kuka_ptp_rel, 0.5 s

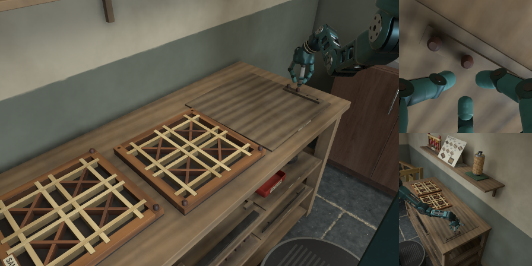R joints 51 48 51 32 -74 126, 490 -416 82, -1 1 -100, -100 -2 1, 27, tips 0 -22 152, 19 11 152, -19 11 153. Torso joints 679. Base. Camera -98 803 745, 57 -56 -60, -70 -71 0

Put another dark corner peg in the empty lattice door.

PTP_REL {A1 0.47, A2 3.03, A3 -6.87, A4 0.53, A5 3.49, A6 -1.81}
GRIP(26.9)
